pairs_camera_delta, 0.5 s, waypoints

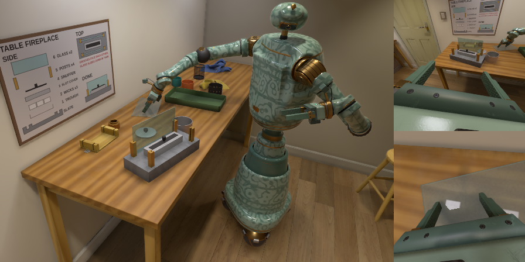R -303 -143 1697, -55 71 43, 3 -50 87, 90. L 337 -60 1066, -98 13 17, 14 -21 97, 110. Base. Camera 761, 6 -86 -50

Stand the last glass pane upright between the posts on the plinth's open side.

R: position x=+27 y=+29 z=-36 rotation rx=+1.1 ry=-13.2 rz=-7.9 grip=+1 | L: position x=-1 y=+0 z=+0 | base forward=+0 left=+0 turn_left=+0.0
